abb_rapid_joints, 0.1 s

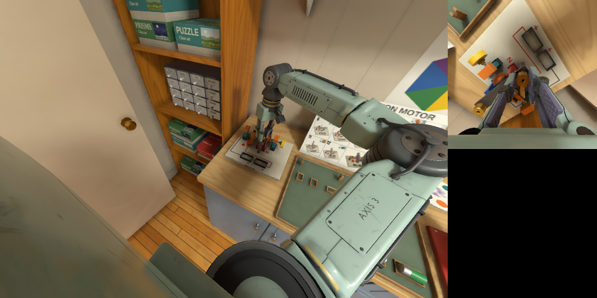R joints 31 108 -88 92 108 -92 10, 740 154 134, 0 0 -100, -78 63 0, 23. Torso joints 612. Base. Camera 225 41 562, 59 36 -72, 52 -85 0
MoveAbsJ [30.8,107.7,-88.1,91.5,107.8,-91.6,10.4], vmax, fine, tool0;
g_MoveTo 23.2;
Set_torso [611.7];
Set_base [0.0,0.0,0.0];

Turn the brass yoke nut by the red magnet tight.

MoveAbsJ [30.8,109.6,-89.8,91.5,109.9,-89.8,37.4], vmax, fine, tool0;
g_MoveTo 14.9;
Set_base [0.0,0.1,0.0];
